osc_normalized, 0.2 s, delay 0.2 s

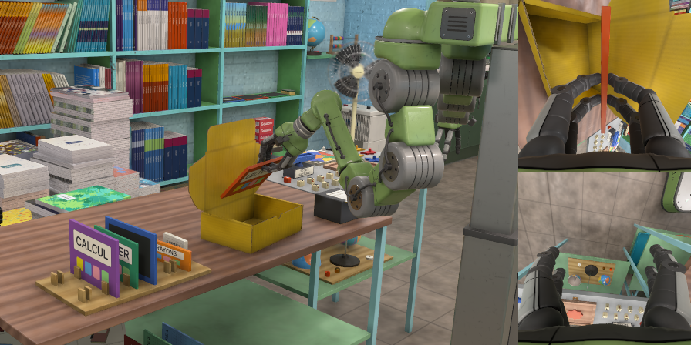R 276 -784 162, 0 0 -100, 0 100 0, 126, tips 18 -74 147, 18 74 147, -18 74 147, -18 -74 147. L 534 -5 224, 70 -2 -72, 72 -2 70, 3, tips 18 8 146, 18 -10 146, -18 -10 146, -18 8 146. Base. Camera -445 1568 675, 52 -82 -25, -84 -55 4

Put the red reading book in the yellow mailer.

[0.000, 0.000, 0.000, 0.000, 0.000, 0.000, -1.00, 0.000, 0.000, 0.000, 0.000, 0.000, 0.000, 0.000, 0.000, 0.000, 0.000, 0.000, 0.000, 0.020, -0.006, -0.038, 0.000, 0.000, 0.000, 0.99, 0.000, 0.000, 0.000, 0.000, 0.000, 0.000, 0.000, 0.000, 0.000, 0.000, 0.000, 0.000, 0.000, 0.000, 0.000]
